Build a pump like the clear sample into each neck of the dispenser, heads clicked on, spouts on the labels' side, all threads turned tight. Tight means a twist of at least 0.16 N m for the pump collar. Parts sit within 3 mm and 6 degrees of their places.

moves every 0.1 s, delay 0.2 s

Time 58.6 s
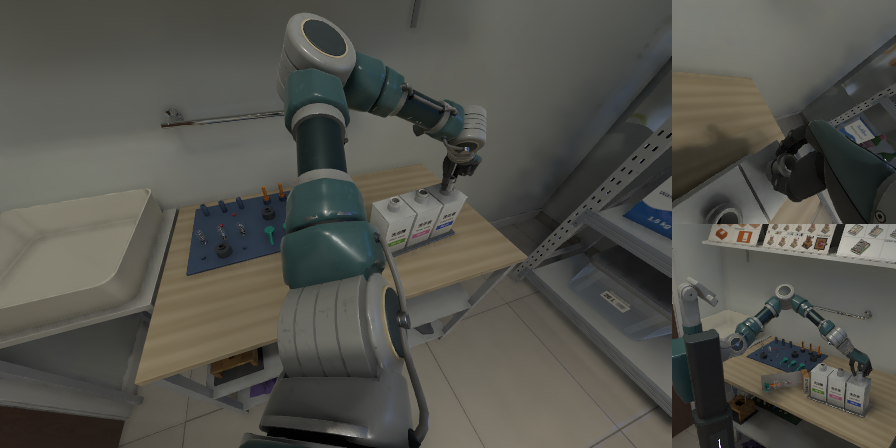C545 R579594389505600503563494577025t513525624i523564625m506566625r490543556l478542551e489518348 E416545

Rt501487500i500515501m500514500r500499504l500499503
R500500498500499500500t501487500i500515500m500514500r500498507l501498505
R500499499500498500500i500510500l500500503
Rt501496500r500500503l500500503
R500499499501498500500r500500502l500500502
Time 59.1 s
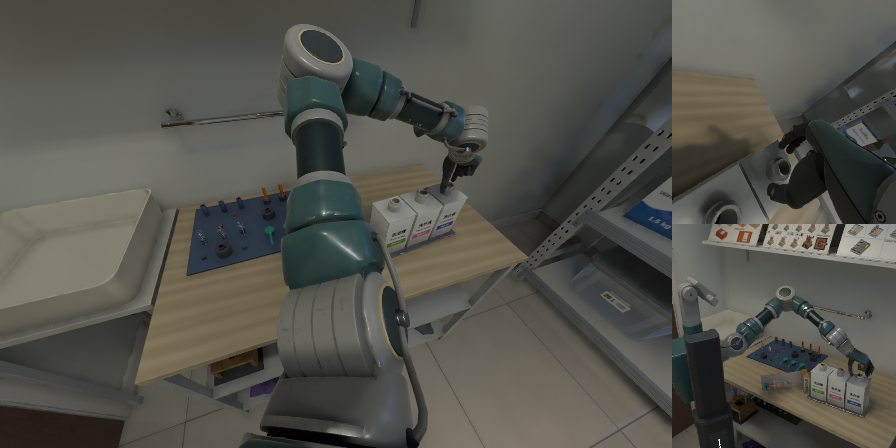C545 R579594388505600503561495579058t514510624i524582625m506583625r490540563l478540556e489520349 E416545

R500498499501502500500r500500502
R499497499500506500500l500500501
R499490499500506500500r500500501l500500501
R499481499500503500500
R500482498l501499502
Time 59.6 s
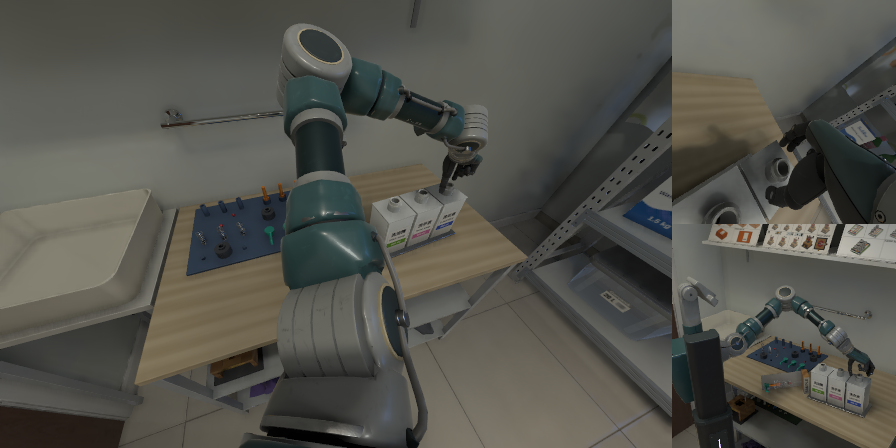C545 R579592388505600503564494576060t515509624i524584625m506584625r490540565l478540558e488519349 E416545

R500491498l501499501
hold
hold
hold
hold
hold
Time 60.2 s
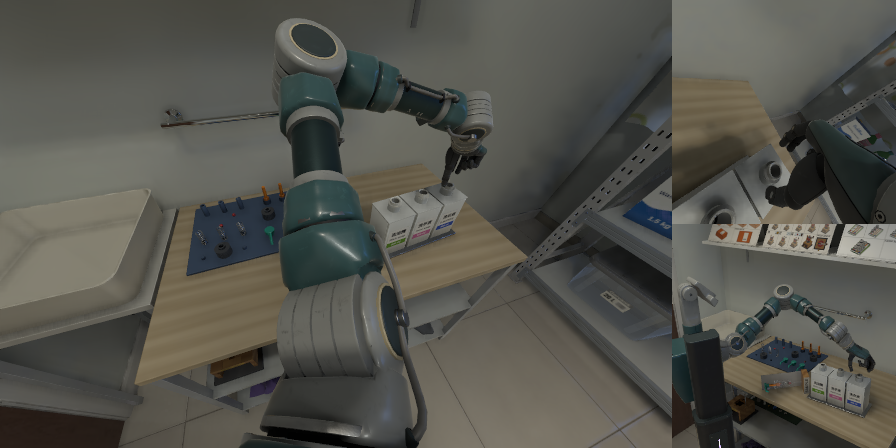C545 R579588388505600503565494576060t515509624i524584625m506584625r490540566l479539559e487518348 E416545

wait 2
R500499498
Rt500497501i499505501m500492498
Rt500490501i496512501m499478487
Rt500484499i494517499m499463466
Rt500484498i494514498m500470460
Rt500489498i495508498m501485470
hold
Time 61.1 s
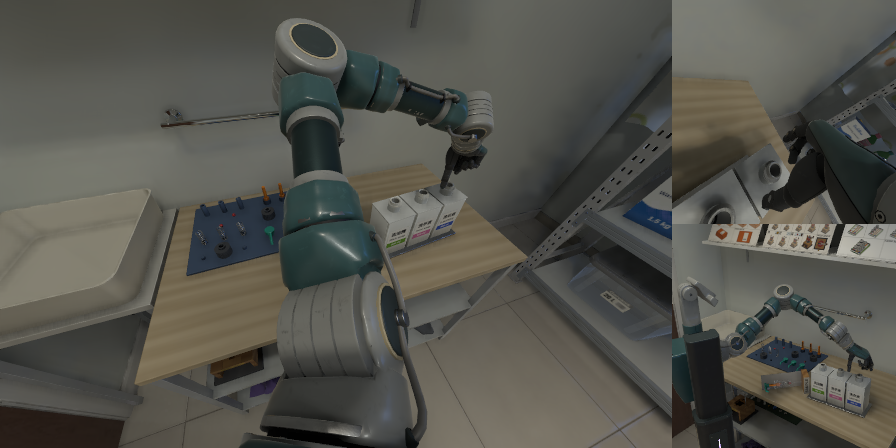C545 R579587388505600503565494576067t515493624i518602625m505547592r490540566l479539559e487518348 E416545

Rm501498493
Ri500501500m500500495
R495500499t500503501i500492502
R482499500500501500500t500509501i500489501
R466498502500502500500t500511501i500489501
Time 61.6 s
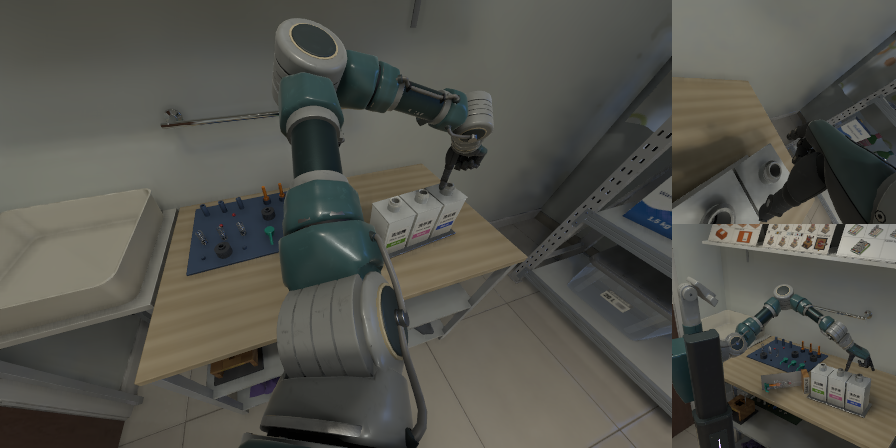C545 R579588388504600503565495576069t515489623i515603625m506543575r490540566l479539559e486518348 E416545

R450500503500502500500t500511500i500493498e463485482
R439504503499502500500t500509496i500491490e457486478
R434508504499503500500t500510490i500488484e454492476
R433512504499503500500t501512483i501490484e454499476
R433514504500503501500t501510486i502490491e455504475
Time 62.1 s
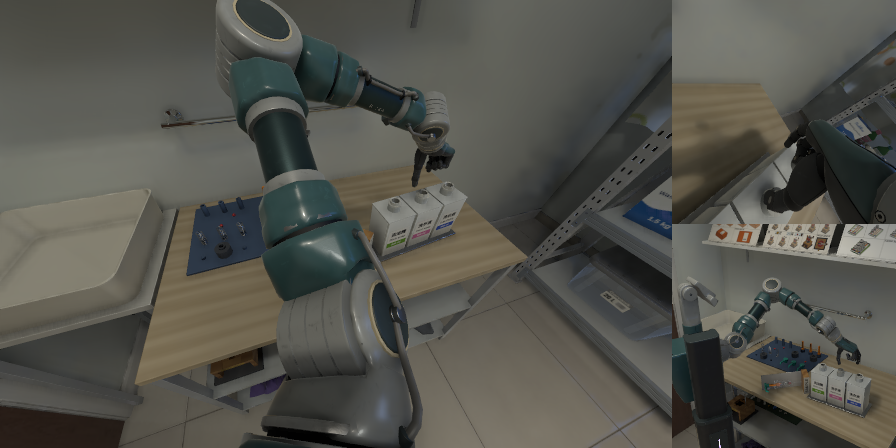C545 R550590391505600502569495572038t515509618i515580613m506544575r490540566l479539559e467511338 E416545

R433515504500503501500t501511492i502490498e456510476
R434515503499503501500t501511497i501495500
R434516503499502501500t500505499i500495500
R434517504500502502500
R435517504500503502500
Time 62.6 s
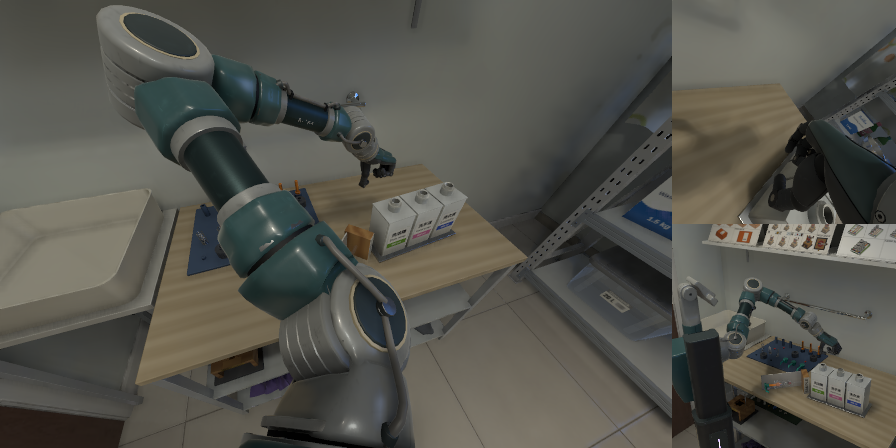C545 R519597393504600502572496570018t517524606i517570608m506544575r490540566l479539559e443518324 E416545

R436518503499504501500t500501500e463544472
R436518503499503501500e469544472
R435518503500503501500t501503500e475543473
R436518503500503501500t500501500i500498500m500500499e481540476
R436518503500503501500t500499500i500499500e486537479
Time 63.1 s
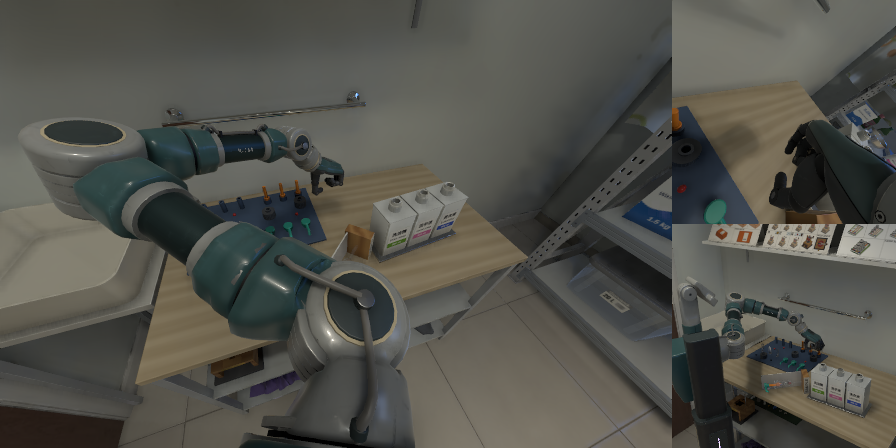C545 R481608396503600501576497565015t517525606i517568608m506544575r490540566l479539559e424540308 E416545

R436518503500503501500t500501500i500501500e491532484
R436518503499503502500i500501500m500500501
R436518504499503502500
R436518504500503501500e501527501
R436520503500503501500e503521505
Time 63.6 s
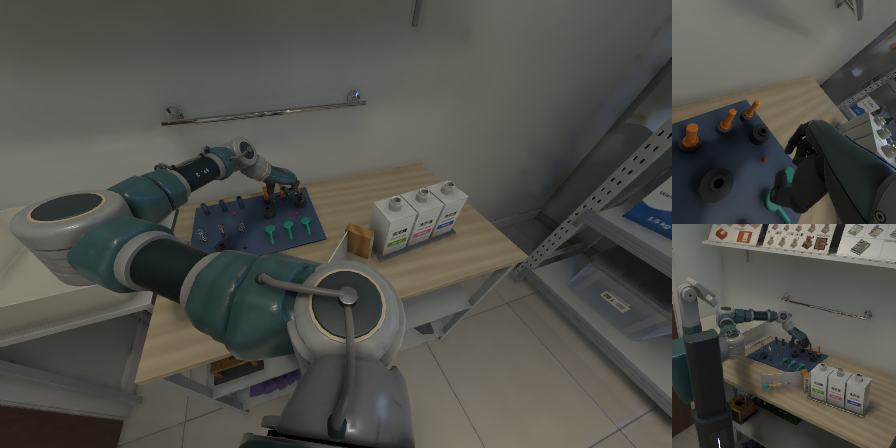C545 R448617398502600500579498561014t517526606i517568608m506543574r490540566l479539559e419556300 E416545

R436519503500503501500e506517513
R438519504500503502500e509518521
R440516504500503502500e514516527
R448517503e517513534
R465517501500501501500
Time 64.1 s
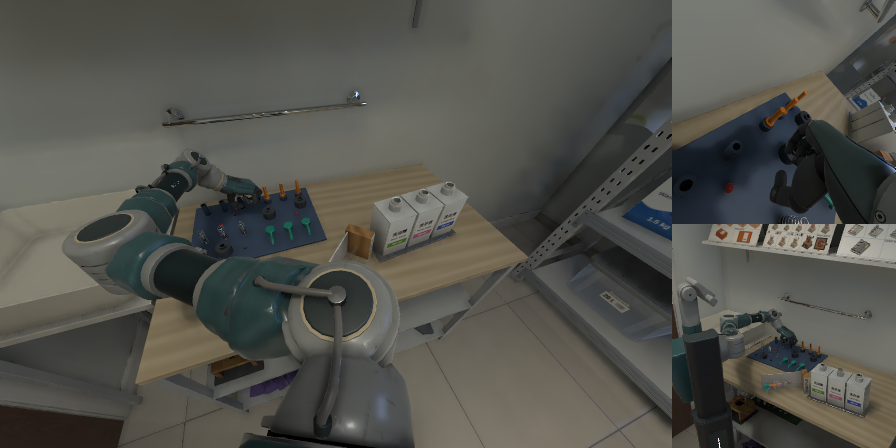C545 R418627401501600500582499557014t517526606i517568608m506543575r490540566l479539559e423566306 E416545

R481515501
R493508500
hold
R501499498
hold
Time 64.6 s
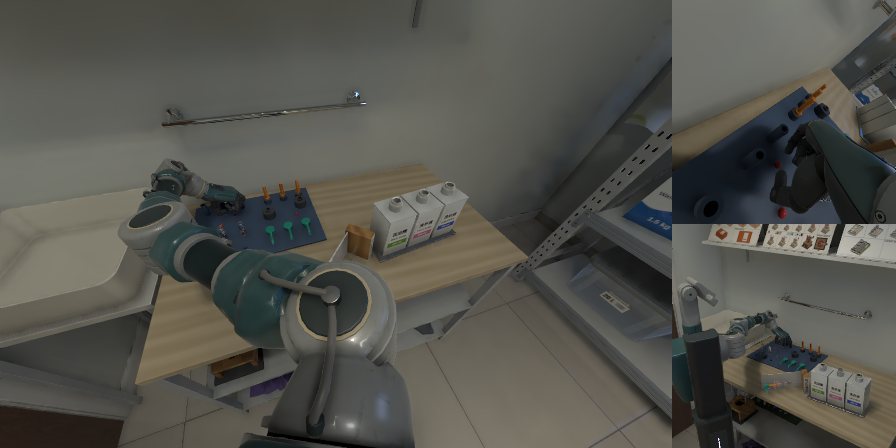C545 R407633401501600500583499556014t517526606i517568608m506543575r490540566l479539559e428570314 E416545

hold
hold
R503498499
hold
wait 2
R503506498
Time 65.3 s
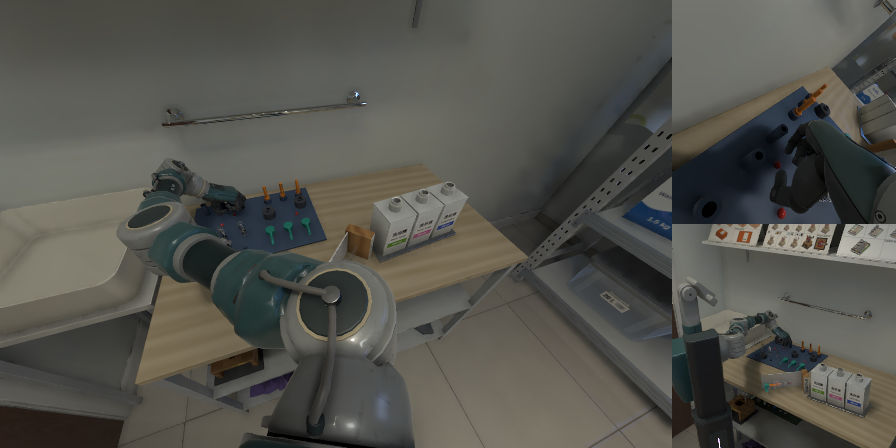C545 R407633401500600499583500556014t517526606i517568608m506543575r490540566l479539559e427570314 E416545

R504513498
R503516498
R502512498
R502506498
R502501498
hold
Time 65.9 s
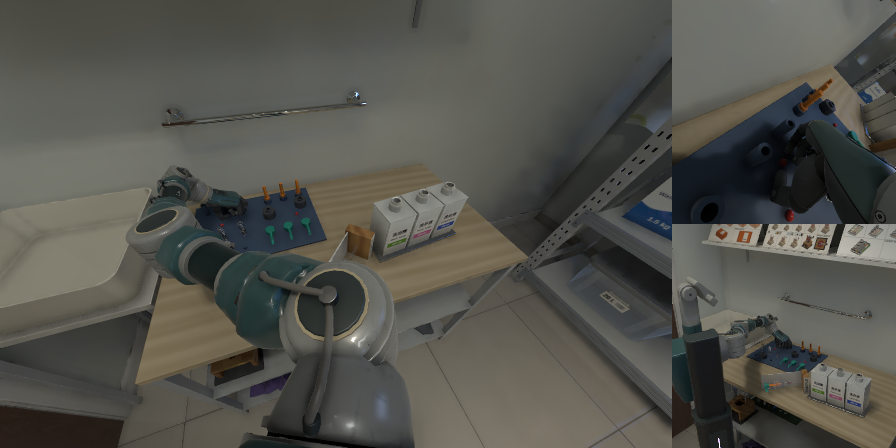C545 R408639401501600500583500556014t517526606i517567607m506543575r490540566l479539559e429574315 E416545

hold
Rt500505500i500496501
hold
Ri500495500
Ri501495500
Ri501495500
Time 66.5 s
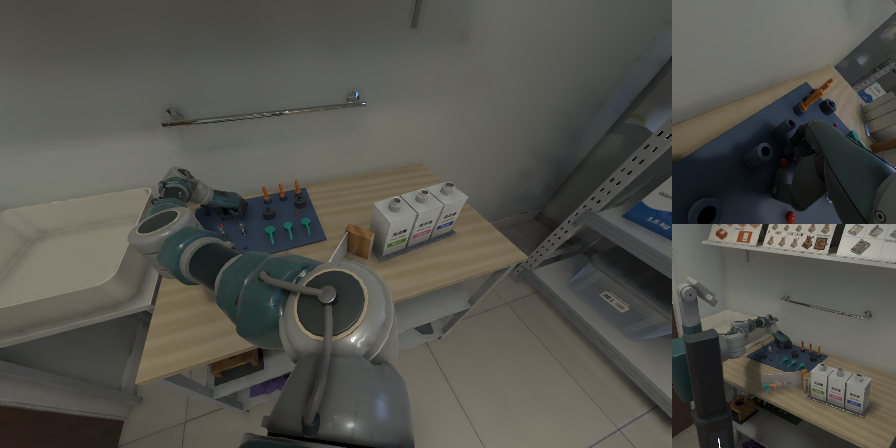C545 R408639401501600500583500556008t517531606i518564608m506543575r490540566l479539559e429574315 E416545

Rt500502500i500495500
Rt500503500i500495500
hold
Rt501503500i501495500
Rt501499500i500499500
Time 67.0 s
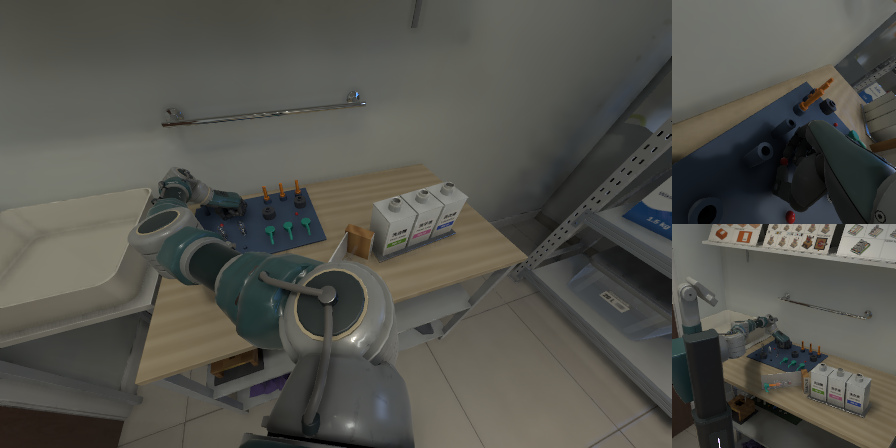C545 R408639401501600500583500556002t517534606i518559608m506543575r490540566l479539559e429574315 E416545

Rt500500499i500498499m500500499l500500499
R500500498t500501498m500500497r500500497l500500498
Rt500503499i500497499l500500497
Rm500500497r500500497
Rm500500497r500500497l501501498
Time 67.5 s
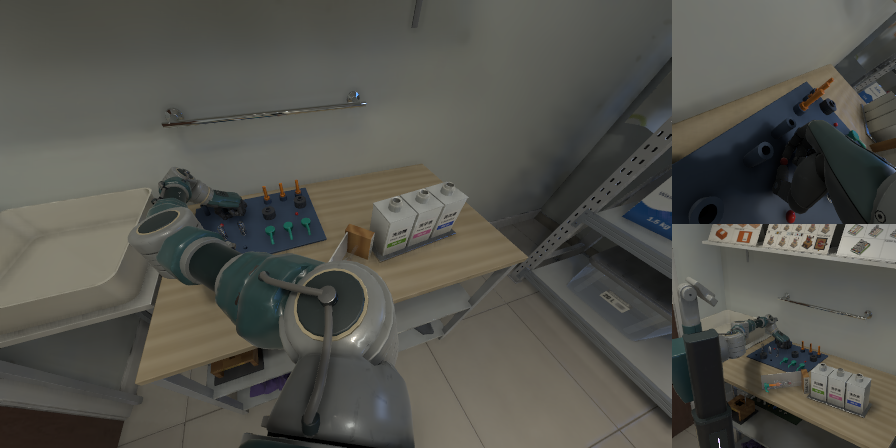C545 R408639401501600500583500556002t517534606i518558607m506543572r491540563l479539557e429574315 E416545

Rm500500497l501501498
Rm500500497r499501498l500501498
Ri500497499m500500497
Rm500501498r500501499
hold
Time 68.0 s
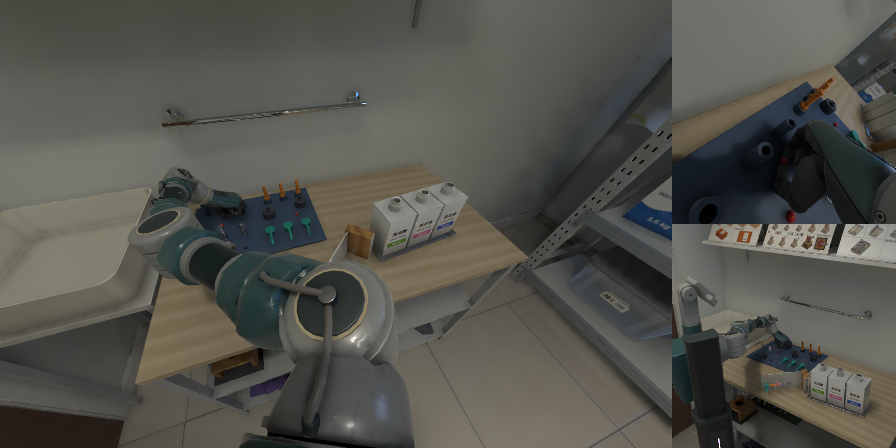C545 R408639401501600500583500556001t517534606i518558607m506544567r490541560l479540554e429574315 E416545

hold
R501498498
R502495498
R506488497
R512482496
R517481494501499500500
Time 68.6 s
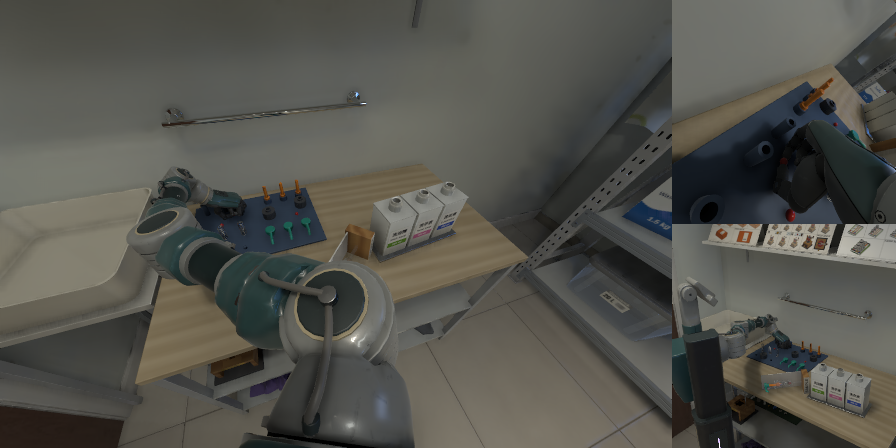C545 R408638401500600499583500556002t517534606i518558608m506544566r490541560l479540554e428573313 E416545

R521484494
R523486494500499500500
R524487494500499500500e493490487
R524487493500498500500
R523487493
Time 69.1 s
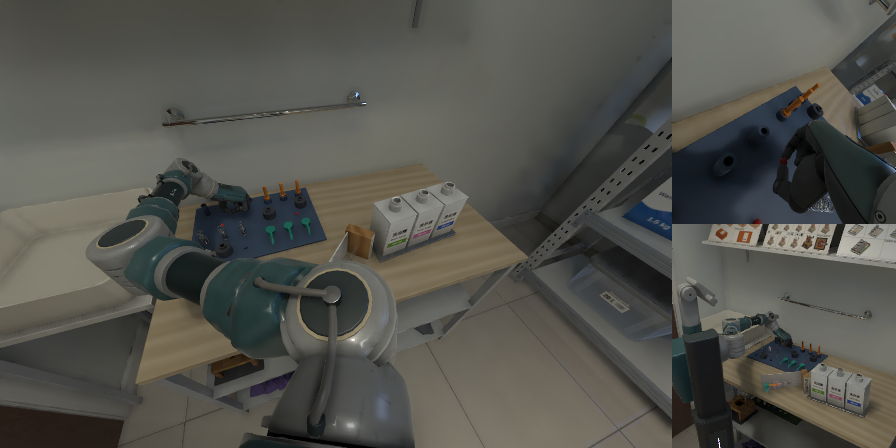C545 R418630399500600500582500558002t517534606i518558608m506544566r490541560l479540554e422568303 E416545

R524487493
R524488494500499500500
R524489494500498500500
R524488494
R524488493501499499500e497489493
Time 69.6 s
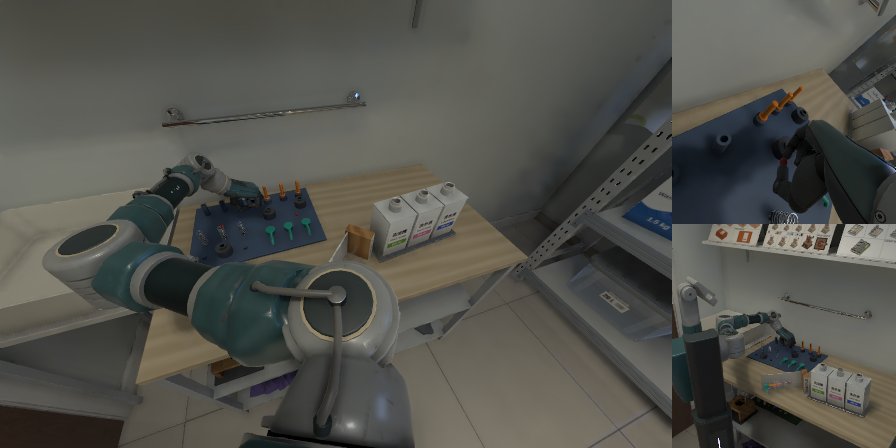C545 R430624396500600500580501560002t517534606i518558608m506544566r490541560l479540554e419564297 E416545

R524489493500499499500e498489495
R524489493500499500500
R524489494500499500500
R524490493500498500500
R524490493
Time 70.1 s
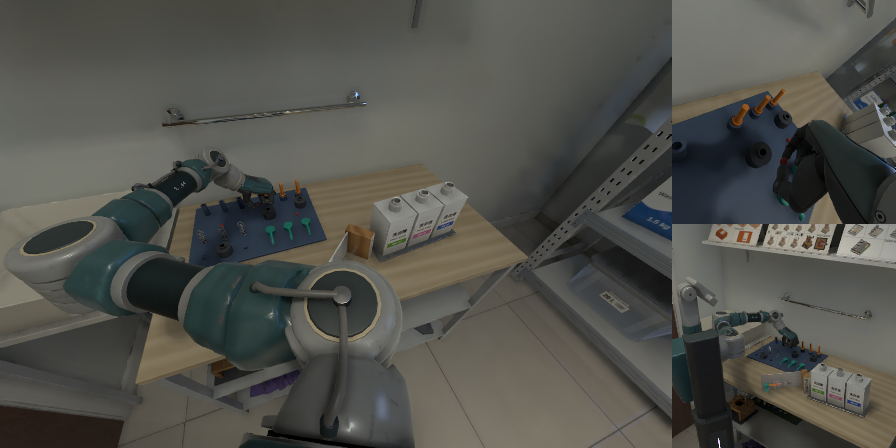C545 R442619393500600500579500562002t517534606i518558608m506544566r490541560l479540554e418558293 E416545

R524490493500499500500
R524490494500499500500
R525490494e501487503
R525490494500499500500e501484502
R525490493500498500500
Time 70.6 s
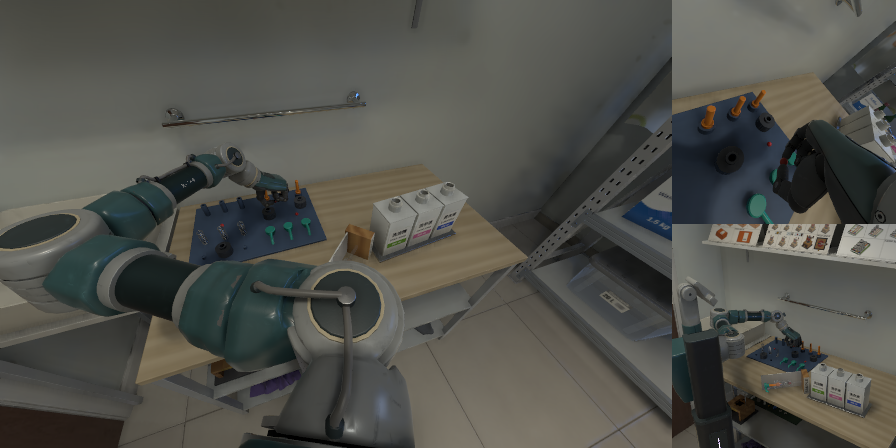C545 R454614390500600500577500564002t517534606i518558608m506544566r490541560l479540554e417552293 E416545

R525490493
R525490493501499500500
R525491494500499500500
R524491494500498500500
R524491494e504484507
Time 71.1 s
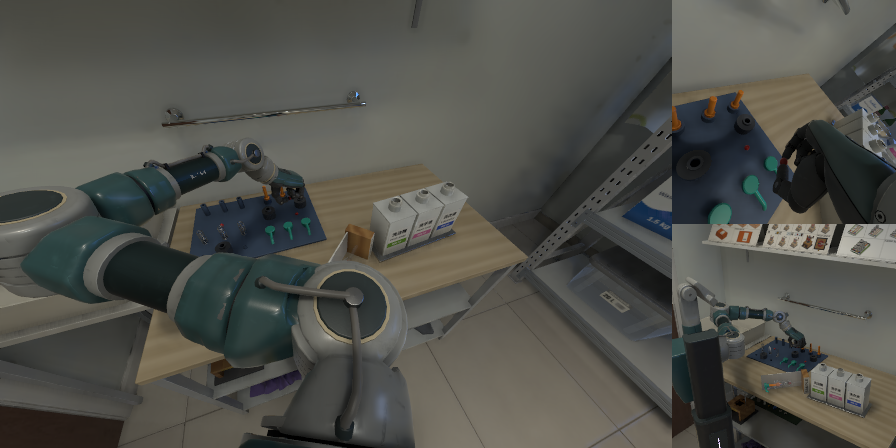C545 R466609387500600500576500565002t517534606i518558608m506544566r490541560l479540554e418545294 E416545

R525491493
R525491493500499500500
R525491493
R525491493500498500500
R525492493
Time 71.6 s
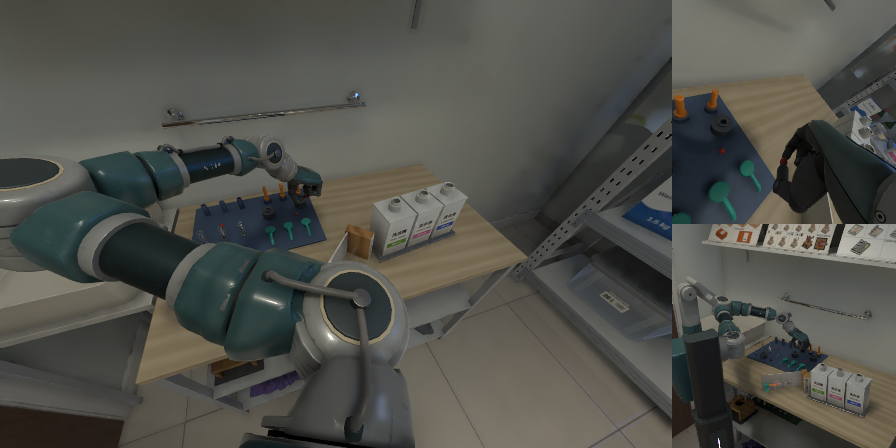C545 R479605384500600500574500567002t517534606i518558608m506544566r490541560l479540554e421536297 E416545

R525492493500499500500e509481511
R525491494501499500500
R526491494501498500500
R526492493
R525493493500499500500
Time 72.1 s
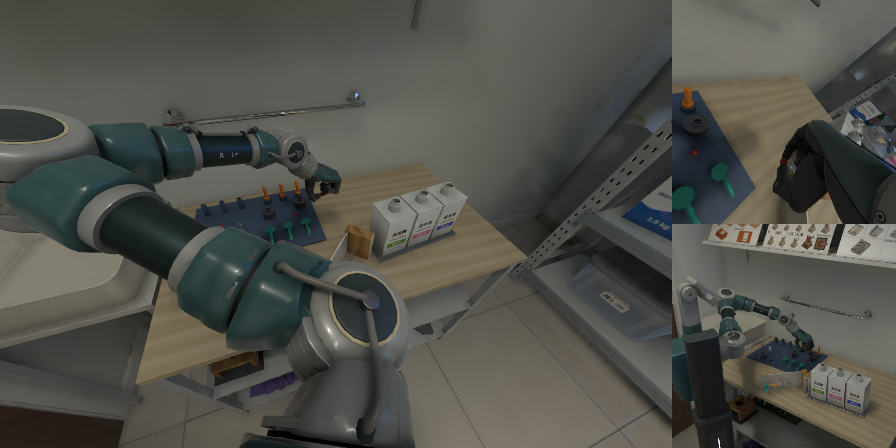C545 R491601381499600500572500569002t517534606i518558608m506544566r490541560l479540554e426526302 E416545

R525493493500499500500
R525492493500498500500
R526493493
R526493493e517483513
R526493493500499500500e518484513
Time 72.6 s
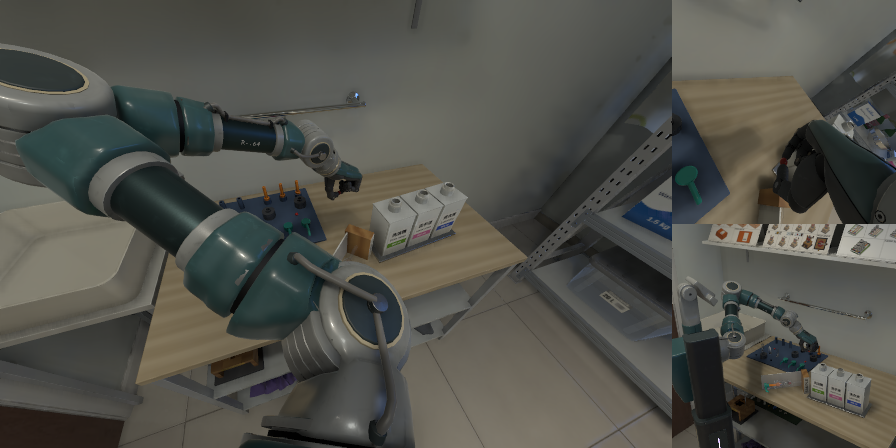C545 R505597377499600500570500571002t517534606i518558608m506544566r490541560l479540554e433517308 E416545

R525493493501498500500
R525494493
R526494493500499500500
R526494493500499500500
R526495493500498500500
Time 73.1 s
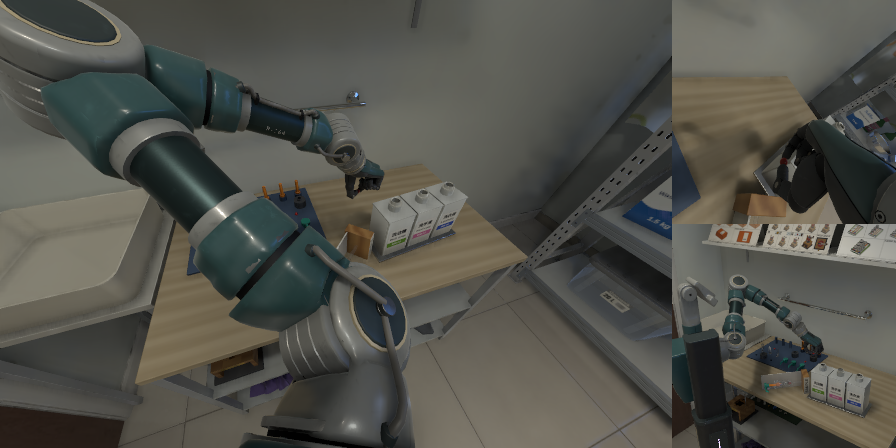C545 R517594374500600501569500572002t517534606i518558608m506544566r490541560l479540554e441510315 E416545

R526496493
R526496493500499500500
R527497493500499500500i501496499r499500499l500500499
R526499492
R524501493501499500500
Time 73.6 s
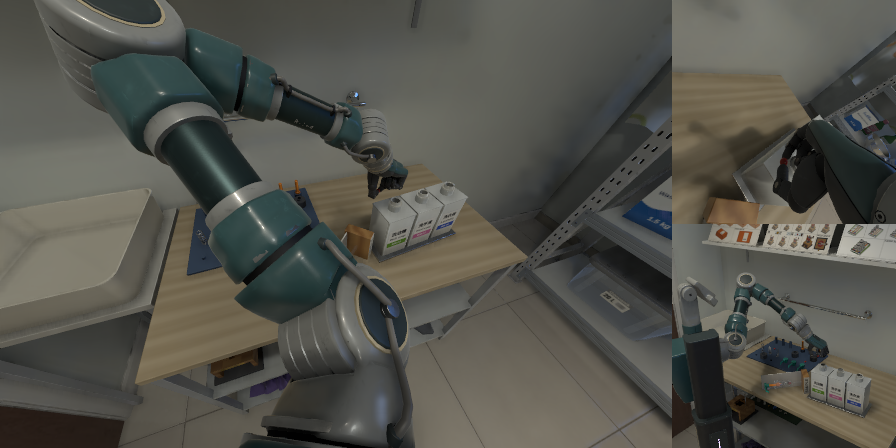C545 R531592371499600500567500574002t517534606i518557608m506544566r490541559l478540554e449508322 E416545

R520502494501499500500
R512501496t500503498
R505500498
hold
hold
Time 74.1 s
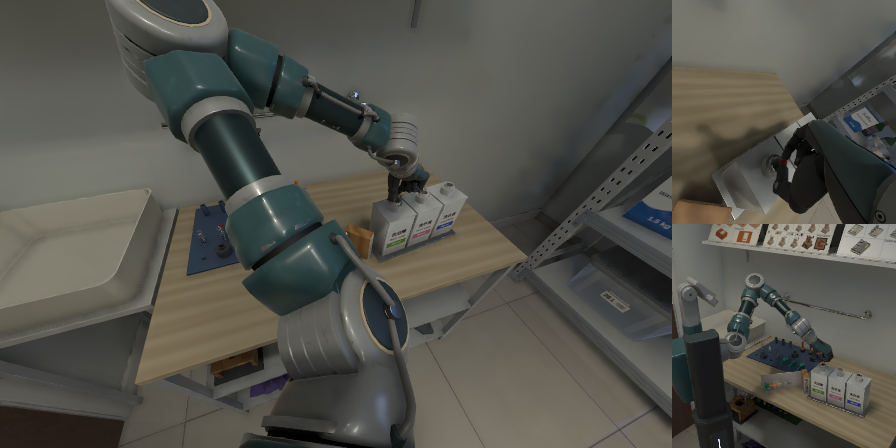C545 R539592369499600501566500575001t517534606i519557608m506544566r490541559l478540553e455508328 E416545

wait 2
R500500499
R499500499
hold
R500500499
R501500499
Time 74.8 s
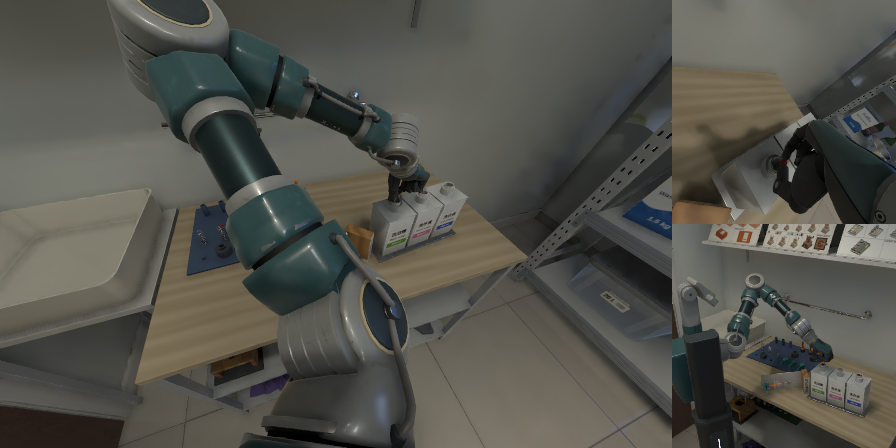C545 R539592369499600501566500575001t517534606i519557608m506544566r490541559l478540553e454508328 E416545

R501501499
R503504499
R504508499
R503506499
hold
hold
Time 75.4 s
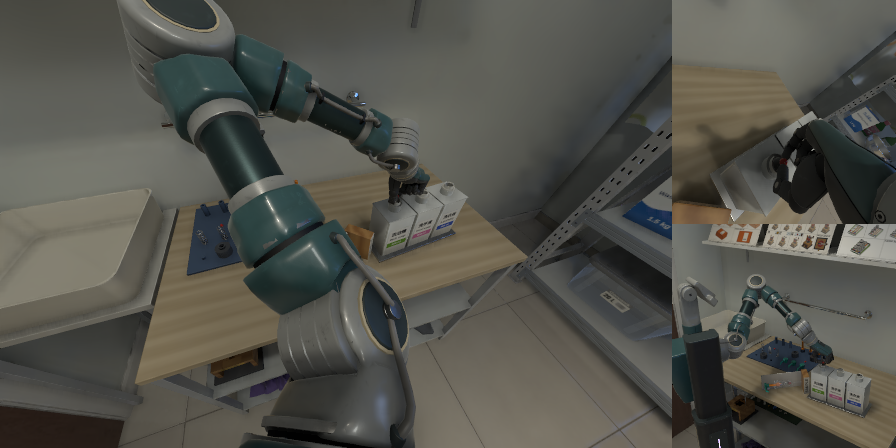C545 R540595369499600501566500575001t517534606i519557608m506544566r490541559l478540553e455510330 E416545

hold
R501500499
R501500499500499500500t500501500i500498499
Rt500500501i500499500
R500499499500498500500t500499500i500501500
Rt500498500i500502500
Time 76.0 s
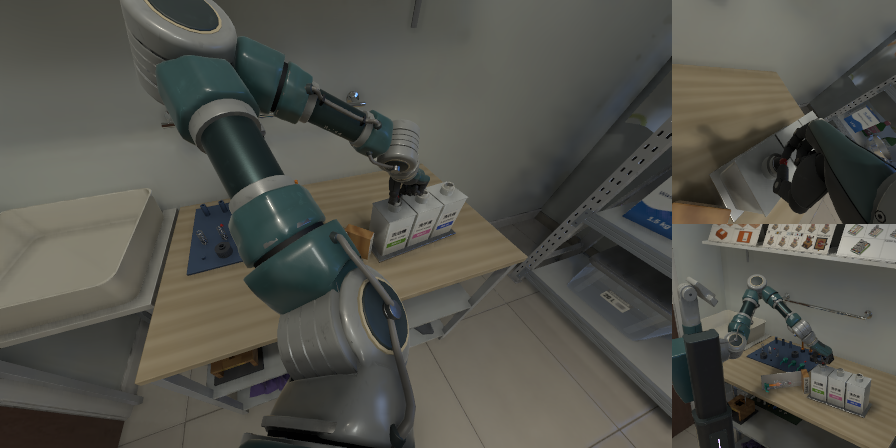C545 R540595369499600501565500576002t517534606i519557608m506544566r490541559l478540553e456510330 E416545

R501500499500498500500t500497500i500503499
Rt500497501i500503500
R501499499500498500500t500493501i499509500m500499503r500500502l500500502
Rt500495500m500499505l501498503
R495496499500500500500t500498499m500500506l501498503
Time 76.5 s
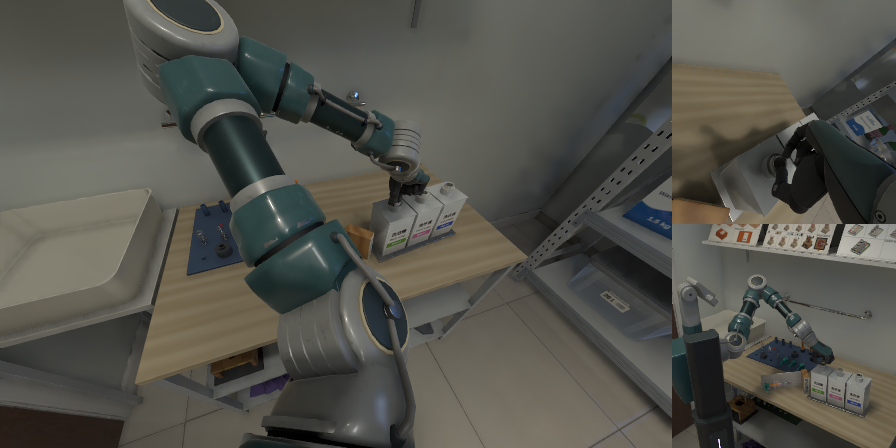C545 R540595369500600500563500578008t517530607i519561608m506544566r490541559l478540553e456510330 E416545

R485491500500503500500t500500499m500500504r500500502l501499503
R467488503m500500503r500500502e477489471
R449489505500500500500r500500502
R436493507500497500500r500500502l500500502
R432497508500496500500r500500502
